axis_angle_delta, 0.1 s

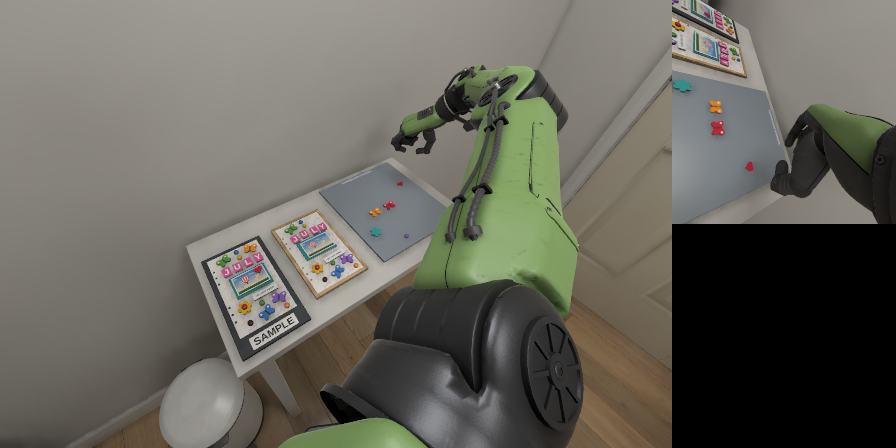R 363 -717 117, 8 -15 -99, 88 47 0, 13, tips 17 27 107, 18 67 108, 6 43 74, -10 40 66. Base. Head -51 48. Camera 99 -61 576, 42 -52 -75, -78 -63 0

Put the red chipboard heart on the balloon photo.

position: 0.1 0.0 -2.8; rotation: 0.87 0.01 0.50 0.1; gripper: 1.3; thumb: 0.0 0.0 0.0; index: 0.0 0.0 0.0; middle: -0.1 0.0 0.0; ring: 0.0 0.0 0.0
base: 0.0 0.0 0.0
head: 0.1 0.0
